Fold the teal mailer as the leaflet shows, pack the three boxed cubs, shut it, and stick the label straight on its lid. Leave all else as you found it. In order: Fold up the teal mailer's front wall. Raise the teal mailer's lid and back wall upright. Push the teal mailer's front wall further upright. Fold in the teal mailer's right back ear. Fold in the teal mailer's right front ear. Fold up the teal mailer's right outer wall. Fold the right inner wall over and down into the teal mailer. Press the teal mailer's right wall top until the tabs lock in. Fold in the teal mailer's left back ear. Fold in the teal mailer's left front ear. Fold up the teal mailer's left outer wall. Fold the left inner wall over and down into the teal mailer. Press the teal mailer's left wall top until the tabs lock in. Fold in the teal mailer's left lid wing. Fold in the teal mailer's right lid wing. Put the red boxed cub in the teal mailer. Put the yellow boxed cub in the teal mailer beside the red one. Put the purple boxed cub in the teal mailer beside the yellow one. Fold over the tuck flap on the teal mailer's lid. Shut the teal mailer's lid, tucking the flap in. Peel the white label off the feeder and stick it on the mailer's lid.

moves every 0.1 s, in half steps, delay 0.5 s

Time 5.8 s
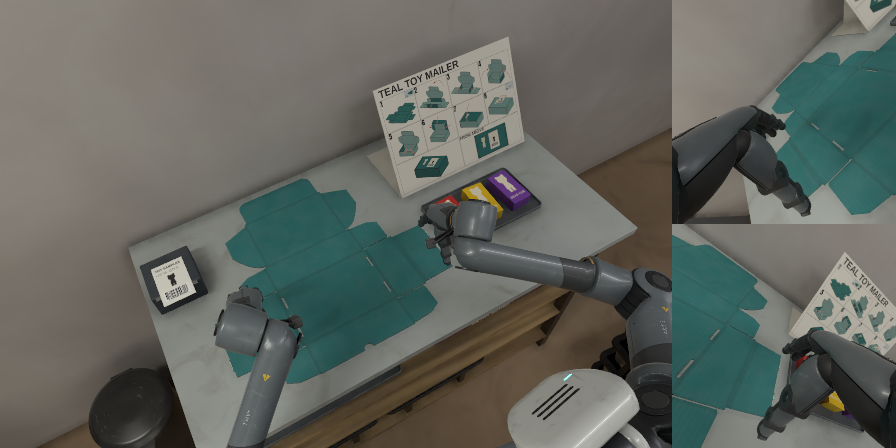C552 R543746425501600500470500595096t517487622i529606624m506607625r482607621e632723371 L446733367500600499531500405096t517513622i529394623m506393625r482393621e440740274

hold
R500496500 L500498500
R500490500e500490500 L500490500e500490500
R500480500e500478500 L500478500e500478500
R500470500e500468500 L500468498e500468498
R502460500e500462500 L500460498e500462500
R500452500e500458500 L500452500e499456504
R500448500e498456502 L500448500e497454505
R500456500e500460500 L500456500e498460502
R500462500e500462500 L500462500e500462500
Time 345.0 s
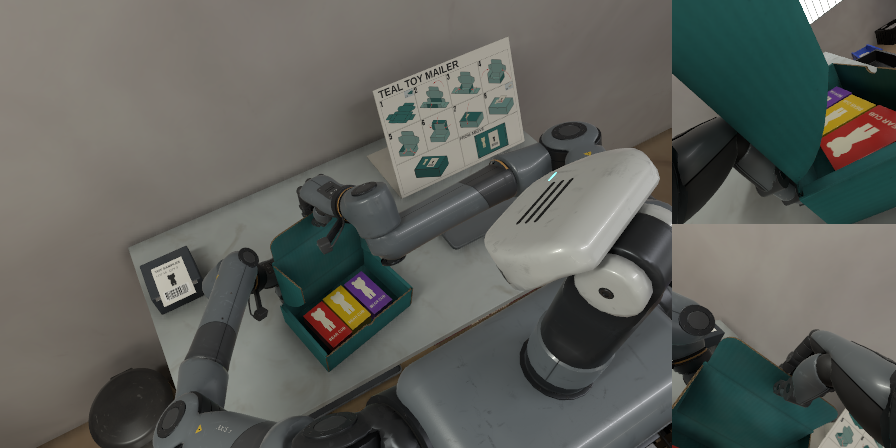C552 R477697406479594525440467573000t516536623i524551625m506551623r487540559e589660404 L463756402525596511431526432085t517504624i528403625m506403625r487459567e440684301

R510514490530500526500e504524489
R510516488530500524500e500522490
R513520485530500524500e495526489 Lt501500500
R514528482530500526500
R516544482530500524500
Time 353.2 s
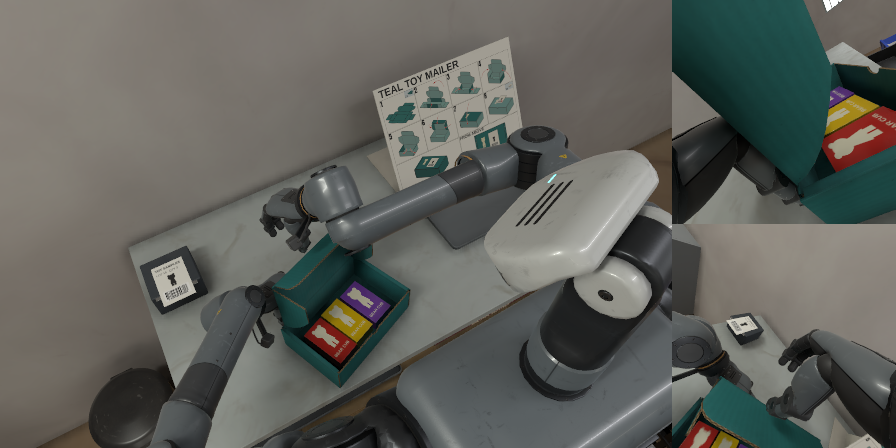C552 R466695393497600502423496564052t517513623i527581625m506581625r487540567e573659403 L461756390523596515445526421085t517504624i528403625m506403625r487459567e434681284

R531530473 Lt501500500
R533530472
R533530474
R533530474 L498500500500498500500
R531532475
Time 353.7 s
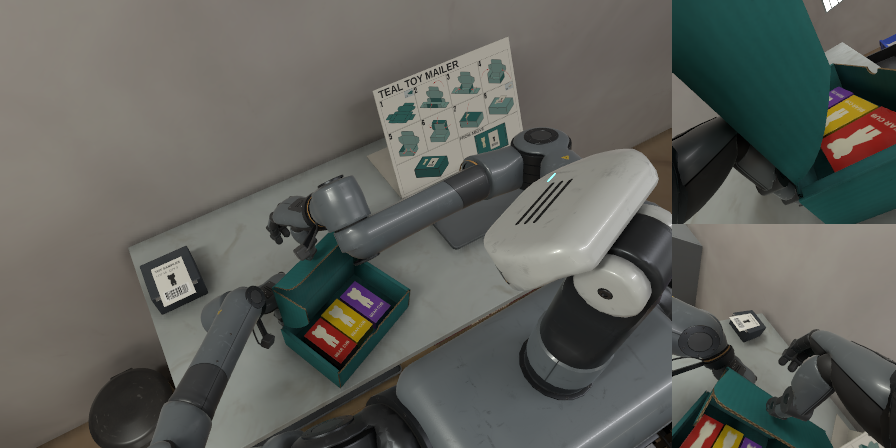C552 R470699389497600502423496564052t517513623i527581625m506581625r487540567e577660403 L461756390523596515445526421085t516504624i528403625m506403625r487459567e434681284

R530534477
R526540478
R524542480e515516495
R523544483
R519546485
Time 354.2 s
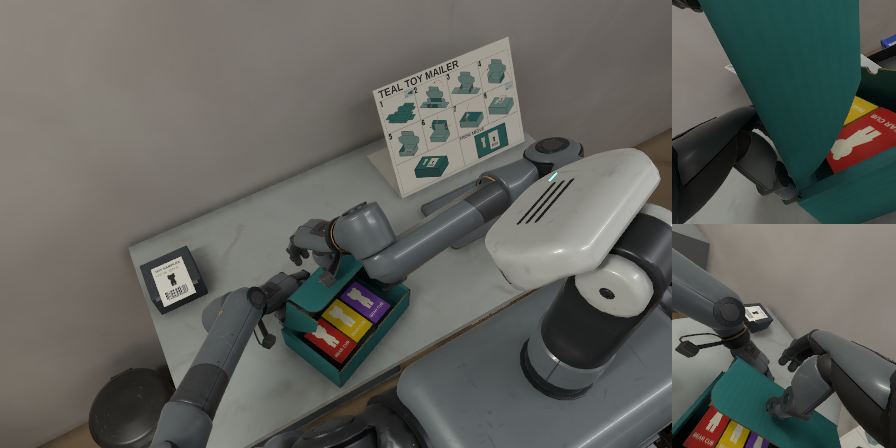C552 R479707382497600502423496564052t517513623i527581625m506581625r487540567e583666402 L461756389523596516445526420085t517504624i528403625m506403625r487459567e434681283

R516550488
R512552491t500501501
R509554494 L500500500
R505554497e504518489
R504552499t500505500e502514491
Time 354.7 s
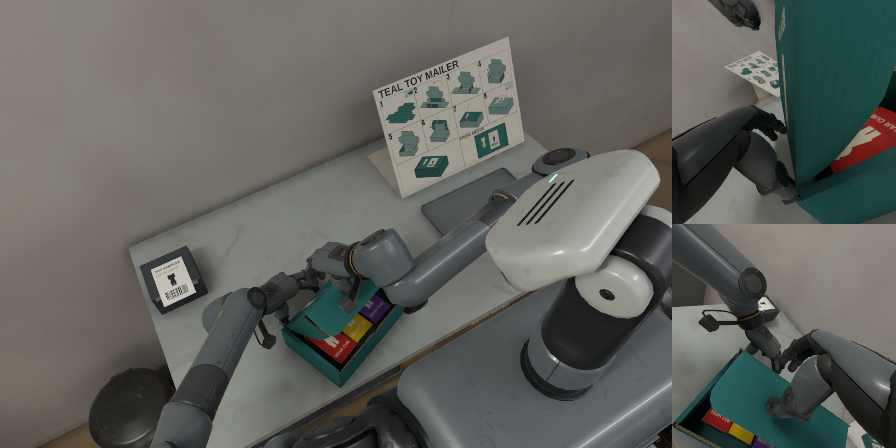C552 R485718376497600502423496563053t517512623i527581625m506581625r487540567e588671400 L461756389523596516445526420085t517504624i528403625m506403625r487459567e434681283

R500532502t501507500 Li500499500
R497514505t501509500
Rt501510500
R497502505t501511500 Lt500500499
Rt501512499
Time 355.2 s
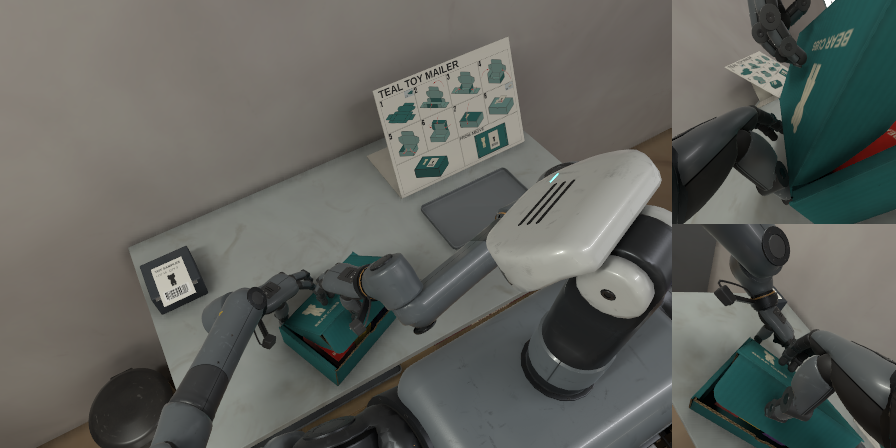C552 R488731374497600501423497563058t516507624i527581625m506581625r487540567e590676397 L461756389523596516445526420085t517504624i528403625m506403625r487459567e434681283

R497504505t501512499
R495512507505502503500t501512499 Li500500499
R495522507508502508500 Lt501501500
R502528502514502515500
R508528498517502521500t501512500 L505500497500502500500i500499500
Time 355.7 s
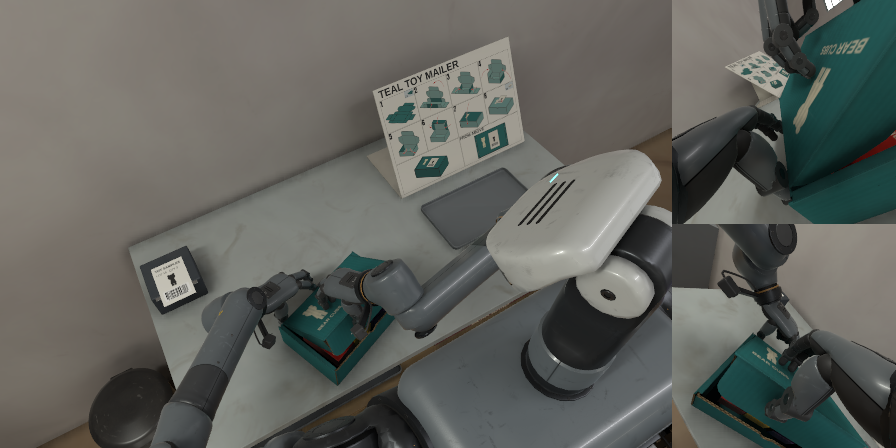C552 R488733374497600501423497563056t516509624i527581625m506581625r487540567e591677397 L461756390523596516445526420084t516503623i528403625m506403625r487459567e434681283

R506520499514500515500 L505500497t502501500
Rt502513500
Rt502513499 Li500499500
hold
R497500507t501513499 Lt503502501
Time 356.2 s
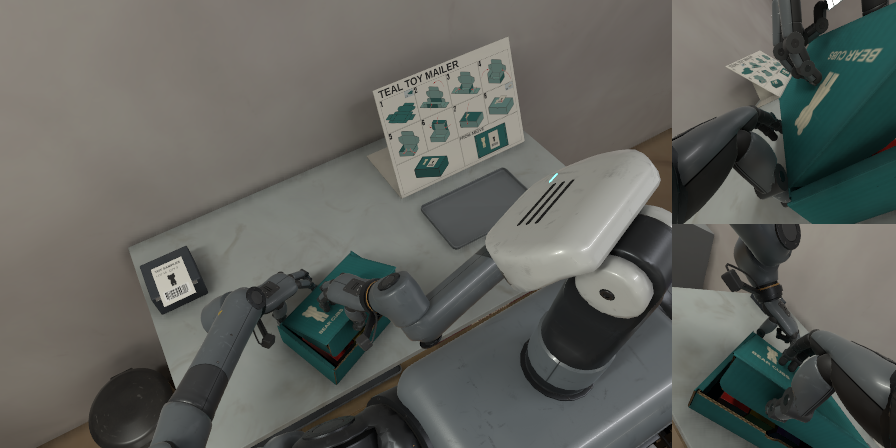C552 R489737373490599508424487564055t516510623i527581625m506581624r487540567e592680395 L461756390522596516446526420084t516504623i528403624m506403625r487459567e434681283

R506502499500502500500t501514499m500499500 Li500499500
R514504491497502497500
R519510485494500493500m500497500 Lt503499500i500499500
R521516483492500492500m500494500e504498501 Lt500497501i500502500m500501500
R521522485492500492500t501506500i500498500m500496500r500500499 L502500502t499493501i500505501m500503500r500500498
R516524490494500491500t500506499i500497499m500495499r500500497 Lt499489502i500506501m500505500r500500497
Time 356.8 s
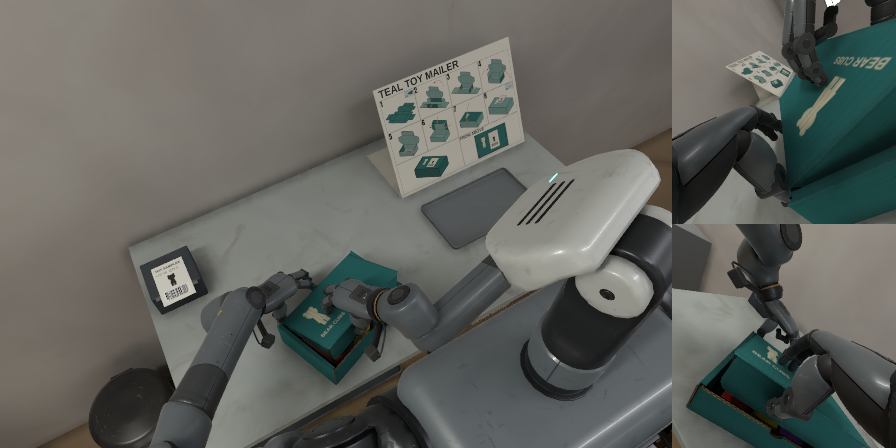C552 R490738372485598512424481563054t517512623i527581625m506582625r487540567e595683393 L461756390522596516445526420087t516506624i528403625m506403625r487459567e433681283

R511526493494500491500t500502500i500498500 Lt500491501
R505524495494500493500t500497500i500497500m500495499r500500497 L498500498t500504498i500497499m500497500r500501502
R503520497t499490500i500500501m500496500r500500502
R502518498t499491500
Ri500500499 Li500498500
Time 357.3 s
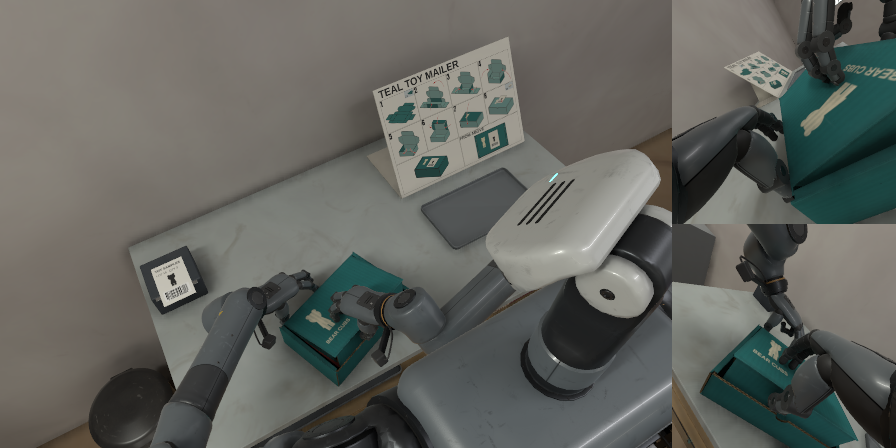C552 R495741369490599508424487564048t517520623i527582625m506586625r487540567e597683393 L462756389523596516445526421084t517504624i528404625m506404625r487459566e434681283

R500504500i500499499 Lt500501500
Rm500501500
hold
R500502500502500502500
R502502500509500512500 L502500502
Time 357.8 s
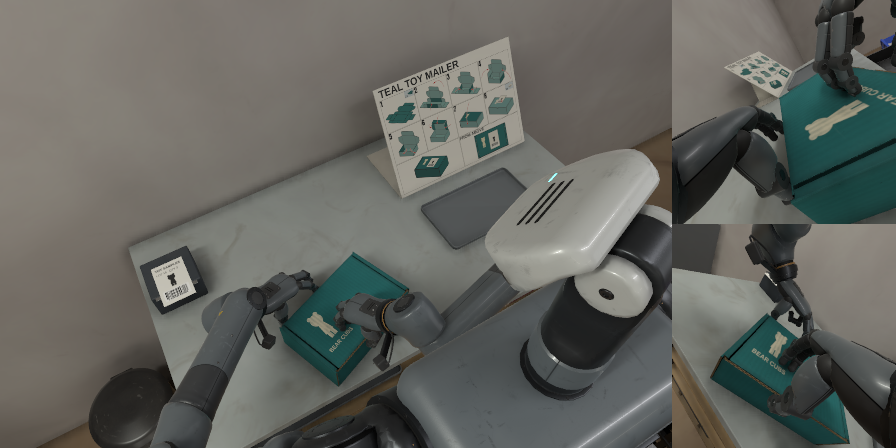C552 R496747367494600504423493564050t517515623i527581625m506581624r487540566e597684391 L461756389522596516445526421083t517503623i528403625m506403625r487460567e434681283

R505504497517500521500m500501501e518512488
R509506494522500526500
R506506492522500526500
R503506495517500523500 L502500502
R498504500512500518500 L502500502500502500500
R491504506507500511500
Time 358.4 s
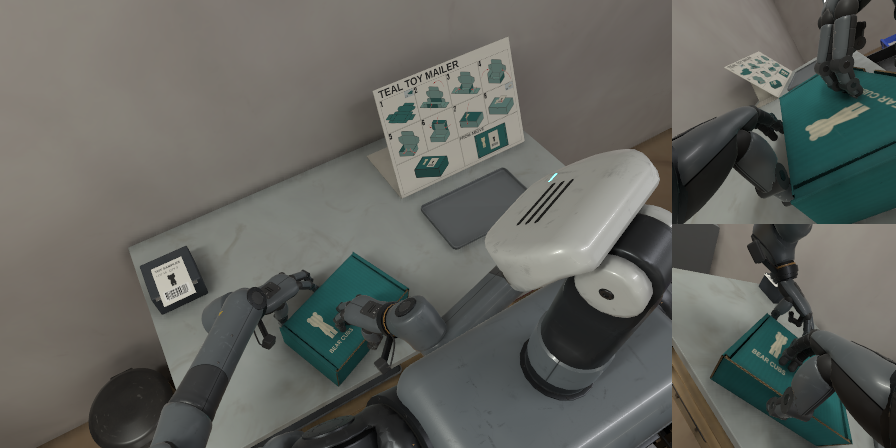C552 R496748367489599509424485564052t516513623i527581624m506581624r487540567e599686390 L462756390523596516445526421085t517504623i528402625m506403625r487460567e434681283

R488502509503502503500e488500503 L500500502
R492502508 L501500504500502500500
R495500505500506500500 L502500508500506500500
R493500506500510500500 L502500516500510500500
R491500506500514500500t501501501 L503500522500514500500
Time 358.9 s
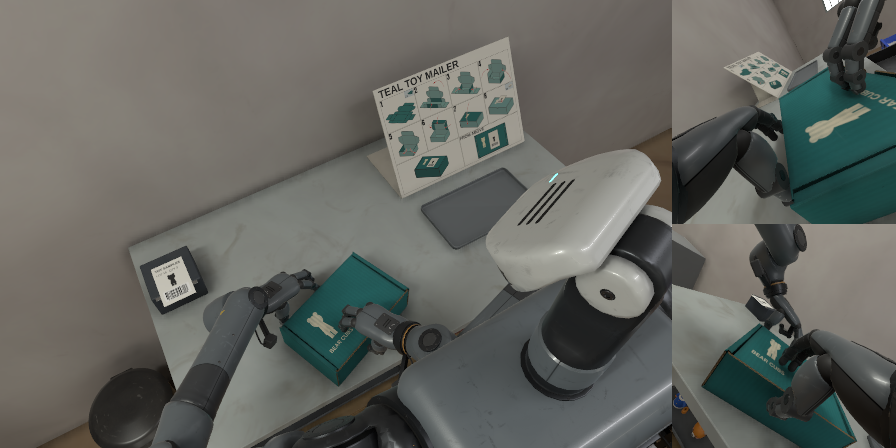C552 R496749367469592525430460559052t516513623i527581624m506582625r487540567e602690386 L462756390523596515444526421085t517504623i528402625m506403625r487460567e434681284

R488500509500516500500 L504500526500516500500
R486500509500518500500t501503501 L504500528500518500500
R486500509502520500500 L505500530500520502500
R486500509502520502500t501504500 L507500529500520500500
R488502509500518502500t501504500 L508500527500518500500
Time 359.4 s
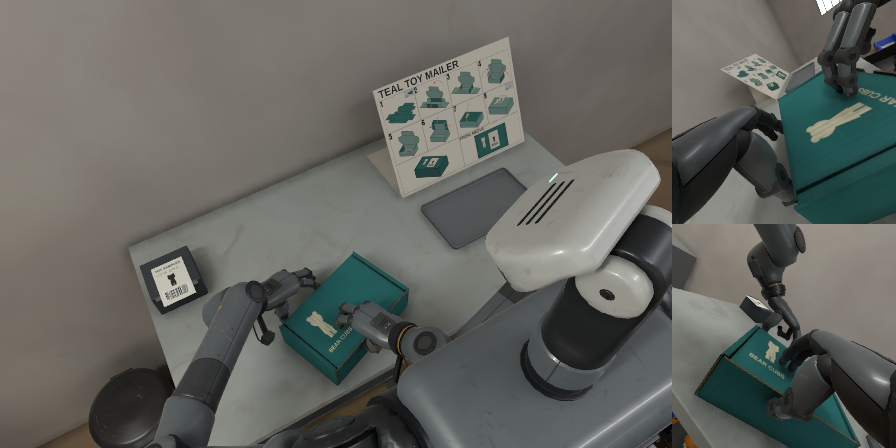C552 R494749369470592527433460562054t516511623i527581624m506582625r487540567e600691386 L462756392523596515441526424085t517504623i528403625m506403625r487460567e435682287

R490500508500514500500t502505499 L507500523500514500500
R492500508500510500500e483504496 L505500515500512502500
R493500506500508500500 L504500509500508502500
Li500499499
L500500500
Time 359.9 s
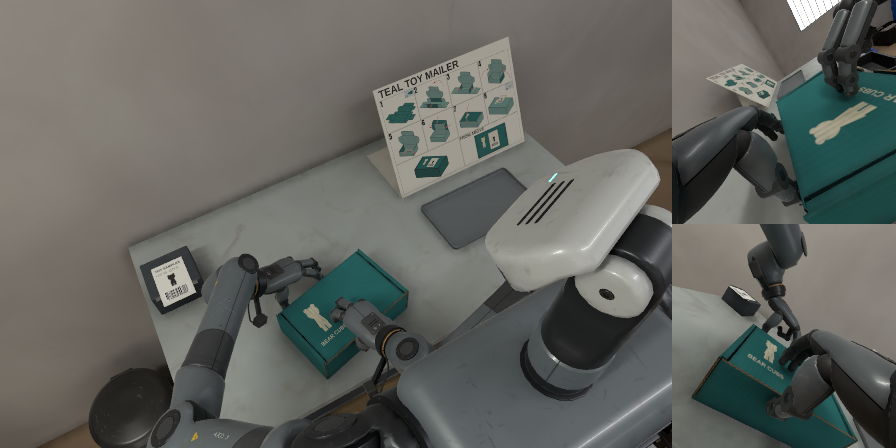C552 R491749371475591533446459573054t516511624i527581624m506582625r487540567e593697379 L463756400526596510428526436085t517504623i528403625m506403625r487460567e440684302

R503498497t500505500 L497500503i500499500
R506498492 L494498510
R508500488t499504500 L492498512
R508502488t499500500 L492500510i500501500
Rt499497500
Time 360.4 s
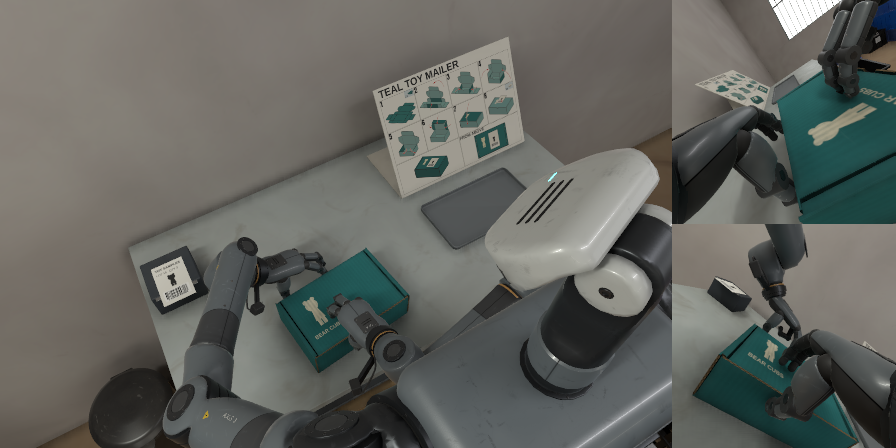C552 R489749373478592534451460577053t518512623i527581624m506582625r487540567e590698378 L464756403526596508423526441085t517504623i528403625m506403625r487460567e442684307

L498500502
R502500498
hold
hold
hold
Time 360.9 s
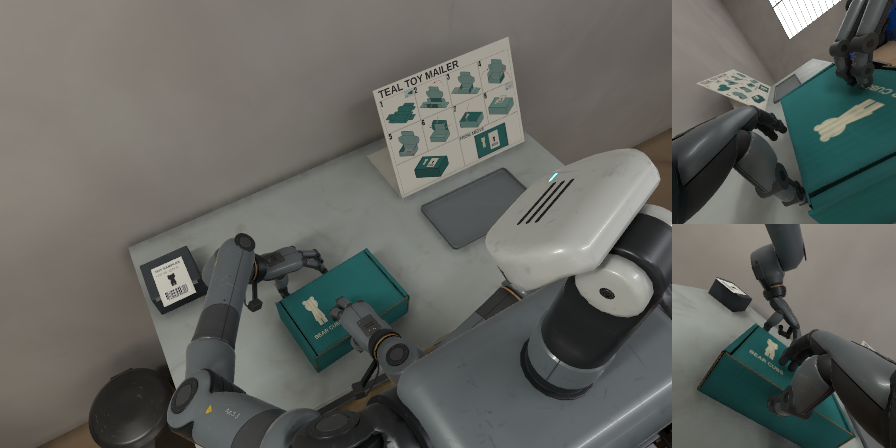C552 R491749371478591534451459577049t517516623i527581624m506582625r487540567e591699378 L463756405526596508423526442085t517504623i528402625m506403625r487460567e443683309

R504460509 L494460493500498500500t500494500i499506500m500506500e475482479
R510426518500496498500 L486424485500492500500t500488500i499512500m500511500e453468453
R514434526498486492500 L475420471500482502500t500487500i499513500m500512500e445466428
R518460533495474487500 L469436454500470502500t500488500i499512500m500512500e446468407
R521476538492464483500 L459454437503454503500t500488500i499512500m500512500e451458380
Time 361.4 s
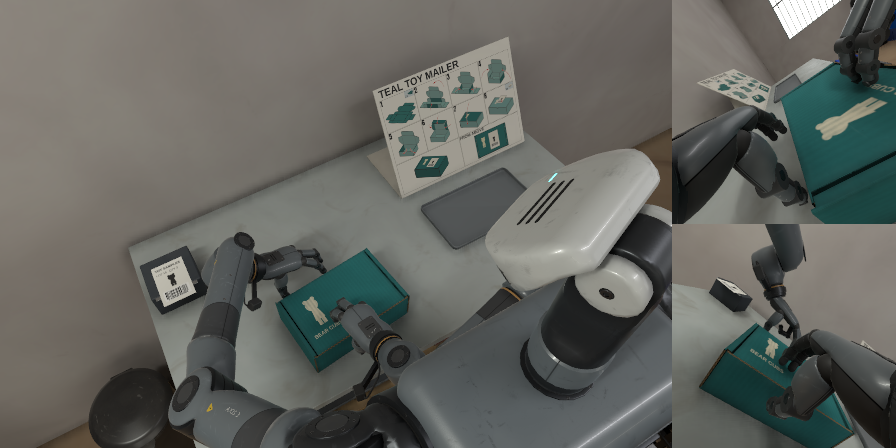C552 R491749370478591534451459577052t517513623i527581624m506582625r487540567e591699377 L463756406526596508423526442085t517504623i528403625m506403625r487460567e444683310

R523486540492460481500 L452468425503444505500t500499500i500503500m500504500
R520490536494464483500 L455476426505446505500t500493500i500503500m500503500r500499499
R517492531495470485500 L461480435505450505500t500501500i500502500m500502500r500499500
R518492533493470485500 L459484446505452503500t500497500i500505500m500505500e512498407
R519492539492464481500 L442486460505450503500i500501500m500502500e535544410
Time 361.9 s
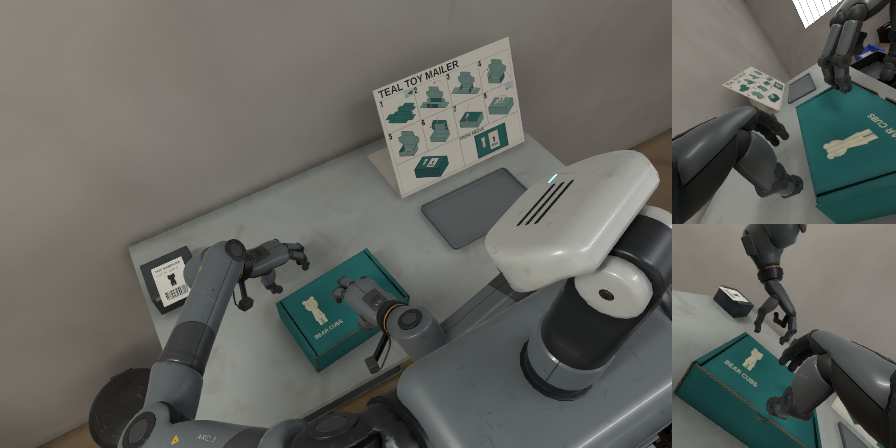C552 R495736378481594527435467568052t517513623i527581624m506582625r487540567e601687389 L455739396520597515438524425052t517487624i527420625m506419625r487460567e430673288

R521492540491460479500 L414492474505444505500t500488498i500505499m500505498r500500499
R521490540491460479500 L388500496507444503500t500497500i500501500m500502500r500501500
R520490543491460479500e497408525 L372506514507446503500t500495500i500504500m500504500
R520492543491460479500e485402524 L366508522505446503500t500503501i500499501m500499501
R520492543491460479500 L366512524504446501500
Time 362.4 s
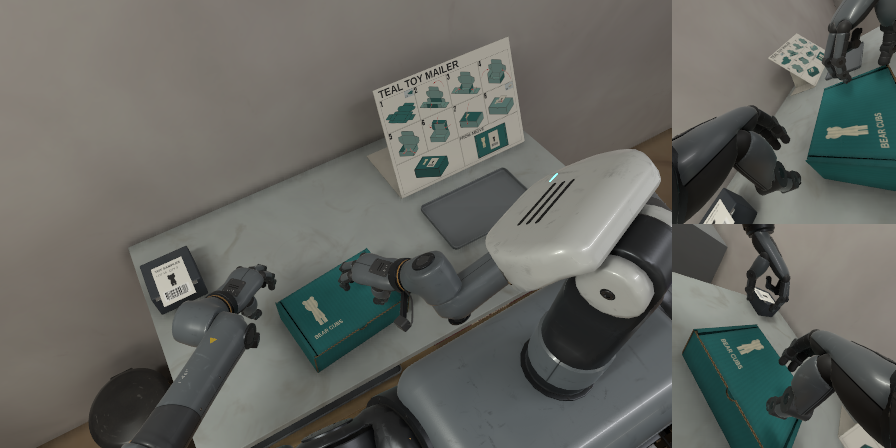C552 R500734386488598517414482547052t517513623i527581624m506582625r487540567e609673396 L444733381508597525475526407044t517484624i526425625m506424625r487459567e427665265

R521492540491458479500 L368510523507448503500t500502500i500499500
R521490538491458477500 L386508520505454503500
R519490541493462479500e440418505 L435508511502472502500
R519492541493464479500e462462502 L478506501
R522492534493462477500e474498504
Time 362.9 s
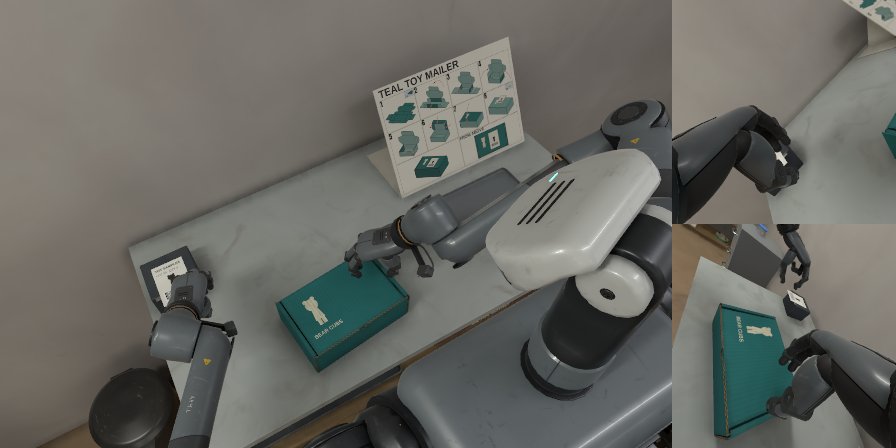C552 R507731398505600507400504507052t517513623i527581624m506582625r487540567e610643404 L409733384490595530526532409037t517479624i526427625m506427624r487460567e440686260

R521492530491462479500e477512505
R514496515493474487500e480506502
Re488500501
R500500500
hold
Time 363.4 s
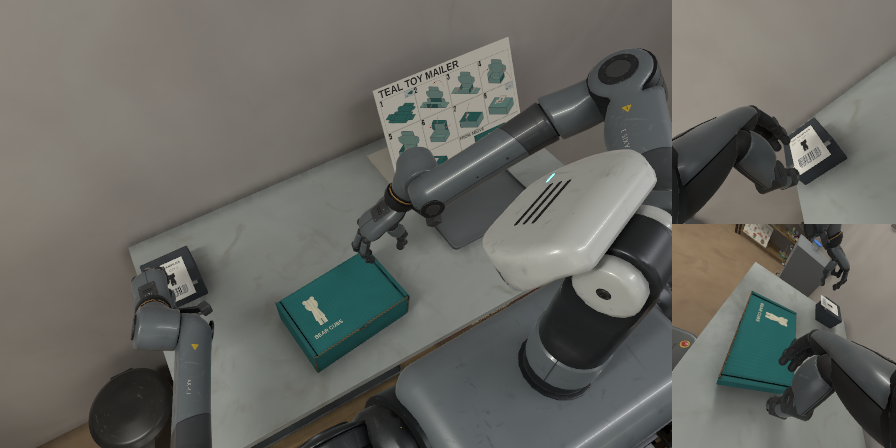C552 R513728409522598505407522471052t517513623i527581624m506582625r487540567e599628406 L393734386483594530544534417038t517480623i526427625m506426625r487460567e444693268

L502502500502500502500
L508514498516500509500
L511528493531498518500
R500500498 L513534487537498520500
L515536484538498522500
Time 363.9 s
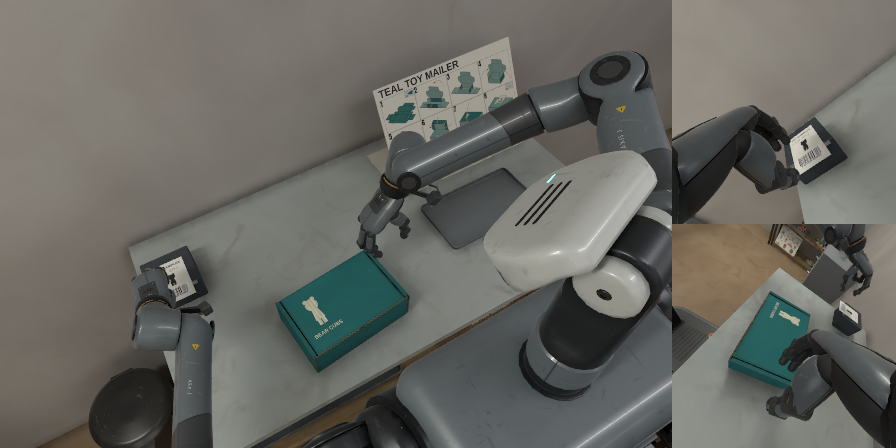C552 R515728412526596504412526459052t517513623i527581624m506582625r487540567e596628406 L393734386483594530545534417038t517480623i526427625m506426625r487460567e444694268

L515538486538498522500
L516542488538500522500
L515540493537500520500
L512538497533498519500
L503528505526498515500
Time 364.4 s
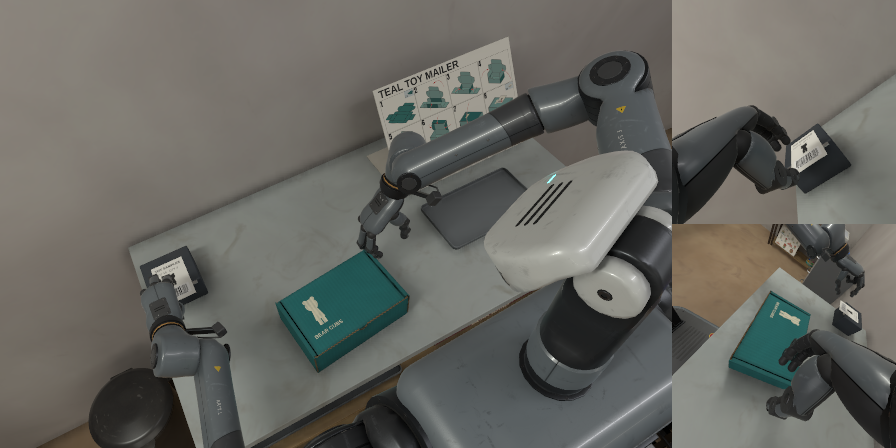C552 R515728411526596504412526460052t517513623i527581624m506582625r487540567e596628406 L395740385470580552538560430038t517480623i526427625m506426625r487460567e465708268

L497520513516498509500
L489512523509500504500
L484506530502500502500
L483504533
L484504528
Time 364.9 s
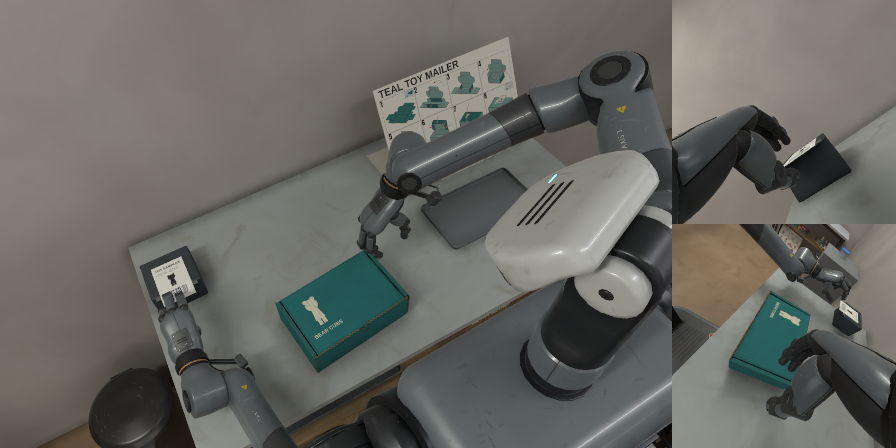C552 R515728411526596504412526460052t517513623i527581624m506582625r487540567e596628406 L398749384458554573525584453038t517480623i526427625m506426625r487460567e482714281

L489502517
hold
L500500500
hold
Lt500497500i500503500m500503500
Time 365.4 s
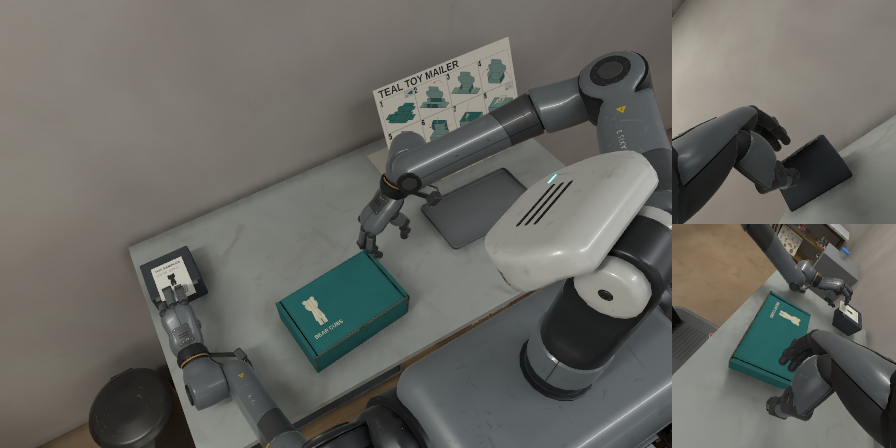C552 R515728411526596504412526460052t517513623i527581624m506582625r487540567e596628406 L395751391457550575524587456038t517480623i526427625m506426625r487460567e478712289

Lt500495500i500505500m500505500
Lt500495500m500505500
Lt500496500i500505500m500505500
Lt500496500i500505500m500505500
Lt500496500i500505500m500505500
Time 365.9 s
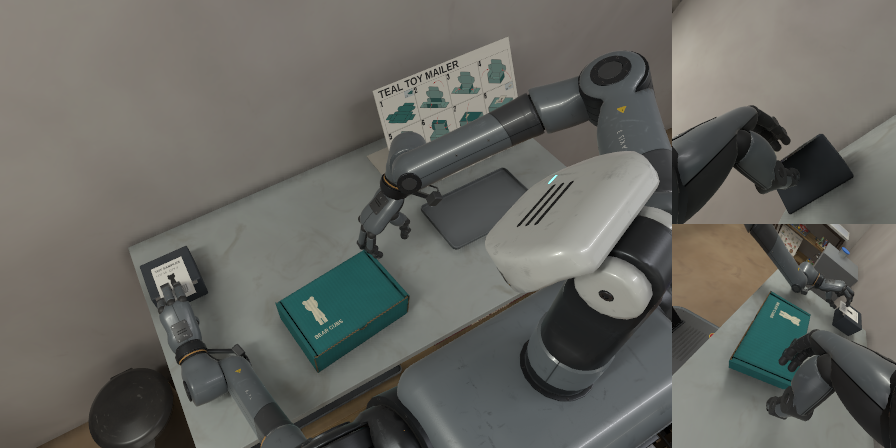C552 R515728411526596504412526460052t517513623i527581624m506582625r487540567e596628406 L394751393457550575524587456037t517480623i526427625m506426625r487460567e476711292

Lt500496500i500505500m500505500
Lt500496500i500505500m500505500
Lt500496500i500505500m500505500
Lt500496500i499505500m500505500
Lt500496500i499505500m500505500
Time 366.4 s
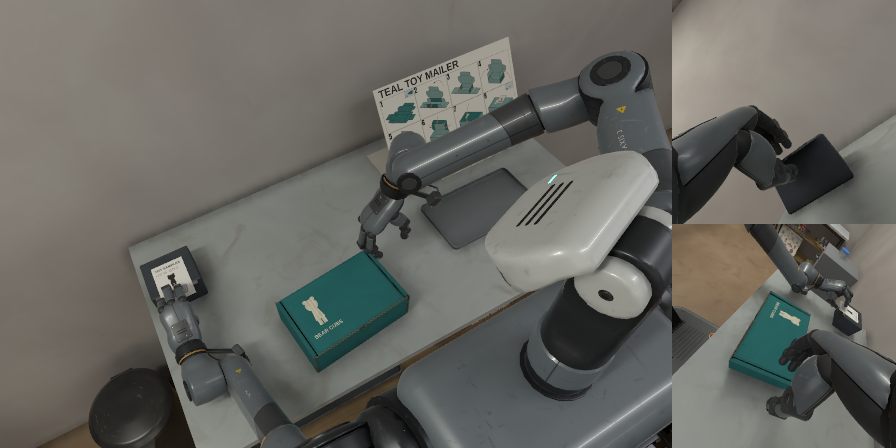C552 R515728411526596504412526460052t517513623i527581624m506582625r487540567e596628406 L394751393457550575524587456022t517473624i525435625m506435625r487460567e476711292

Lt500496500i499506500m500505500
Lt500496500m500505500
Lt500495500i500500499m500500499
Lt500495500m500499499
Lt500495500
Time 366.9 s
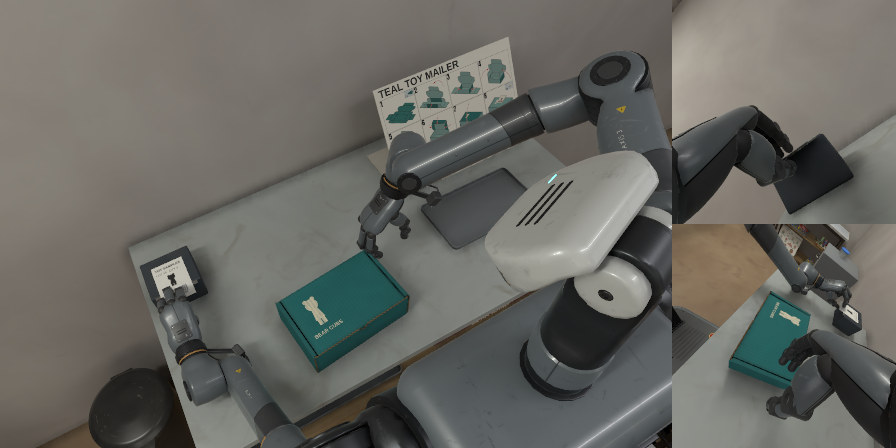C552 R515728411526596504412526460052t517513623i527581624m506582625r487540567e596628406 L394751393457550575524587456010t517468624i525442625m506441625r487460567e476711292

Lt500495500
Lt500496498i500503499m500503499e490496492
Lt501492497i500506499m500506498r500500497e479494480
Lt501489495i499508498m500507497e474494475
L500502500r500500497e473496473
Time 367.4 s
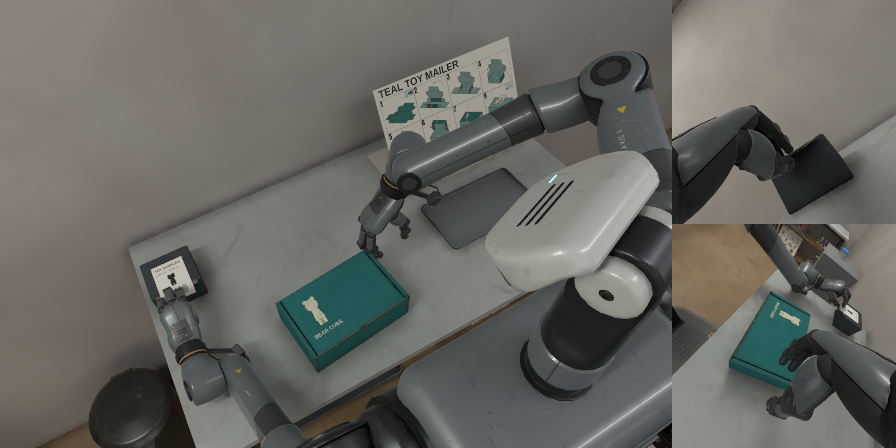C552 R515728411526596504412526460052t517513623i527581624m506582625r487540567e596628406 L394751393457550575524587456003t517462624i524443625m506443625r487460567e476711292

Lr500500497e472494474
Lr500500497e470492476
Lr500500497e468490476
Lr500500497e466488477
Le465486479
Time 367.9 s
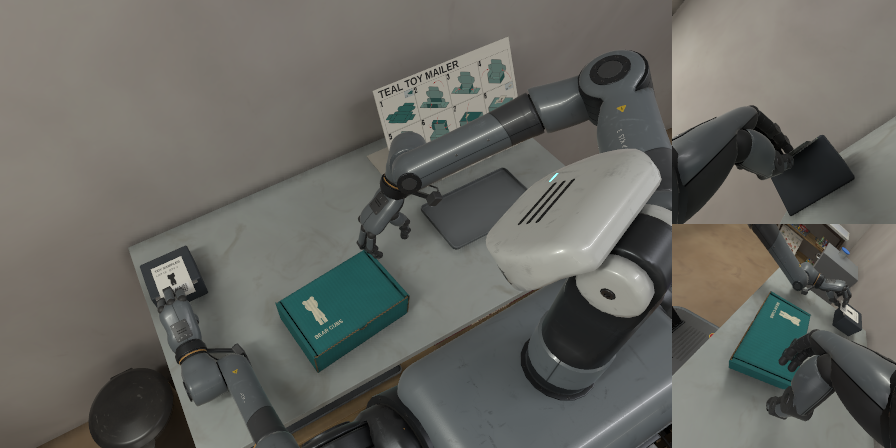C552 R515728411526596504412526460052t517513623i527581624m506582625r487540567e596628406 L394750393457549575523587457000t517459623i524444625m506444624r487460564e471710287

Lr500499498e461482482
L502504502e458478485
Le457476489
Lt502491497r500499498e457472493
L502496500e469478489
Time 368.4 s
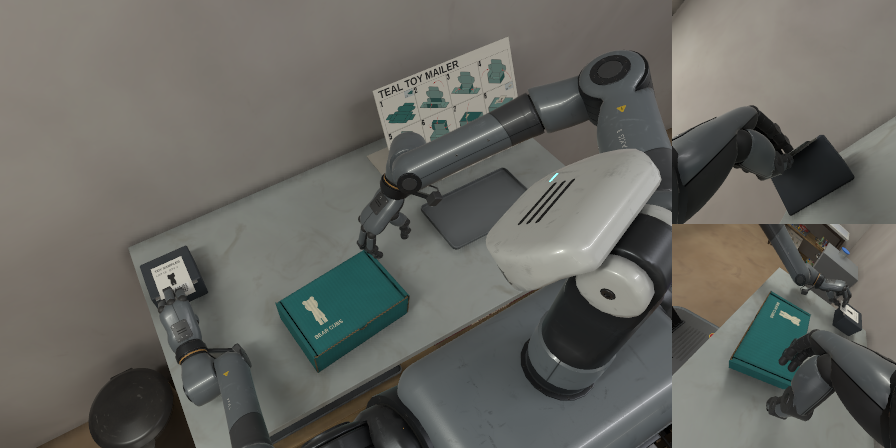C552 R515728411526596504412526460052t517513623i527581624m506582625r487540567e596628406 L394750393457549575523587457000t517459623i524444625m506444624r487460560e464708282

L503484497e485490481
L508472490
L511462483
L511454477
L511450477i499506497m500505498r500499500
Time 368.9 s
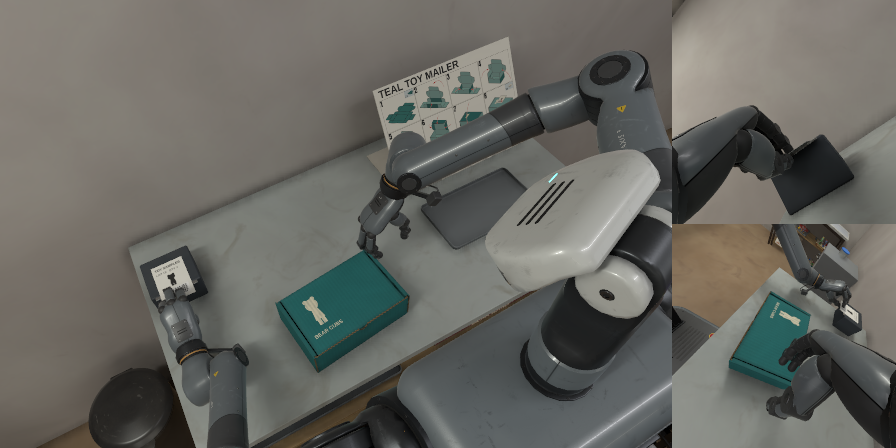C552 R515728411526596504412526460052t517513623i527581624m506582625r487540567e596628406 L394750393456549575523587457000t517459623i524444625m506443624r487459557e453702278

L507446484
L501442496
L507442505e512504481
L519446510500498500500e522512487
L551464499500496500500e542520476
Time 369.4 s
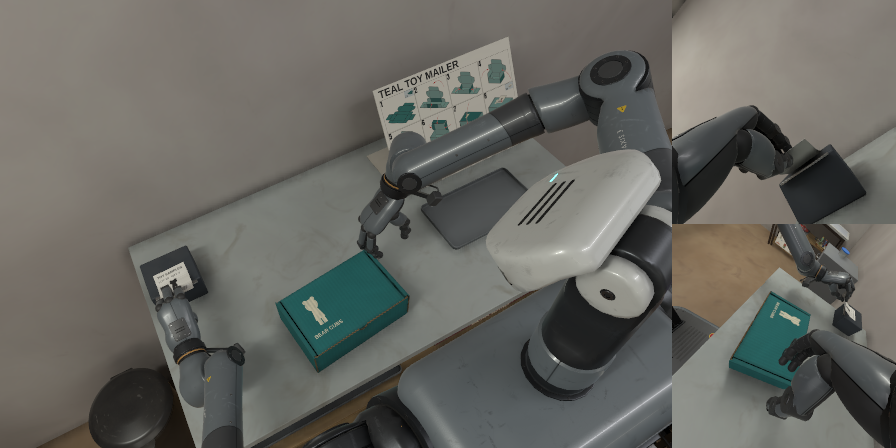C552 R515728411526596504412526460052t517513623i527581624m506582625r487540567e596628406 L396742389457550575524587456000t517458622i524445624m506445624r487458557e452700269

L590486480500496500500
L613500466500494500500
L617504464502494500500
L619506463500494500500
L619506465500494502500
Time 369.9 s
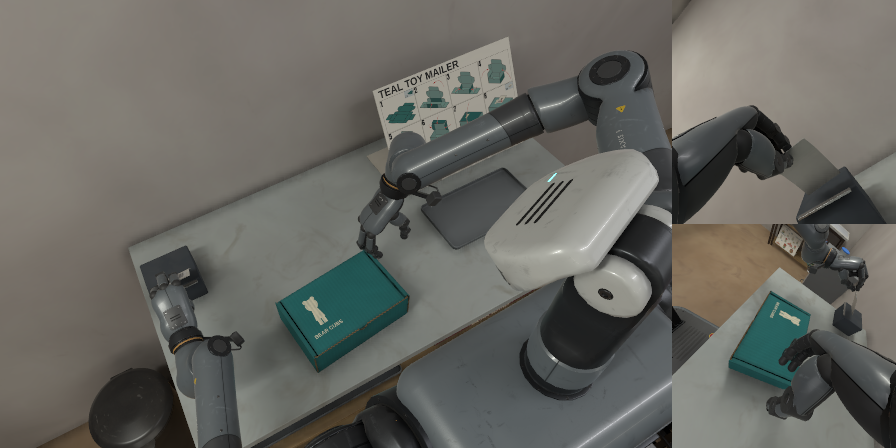C552 R515728411527596504412526460052t517513623i527581624m506582625r487540567e596628406 L402727388456550575524586456000t517458622i524445624m506446624r486457557e459703260

L618506467500494500500
L616504470500494500500
L614504480
L609502494502498500500
L604500514e540508512
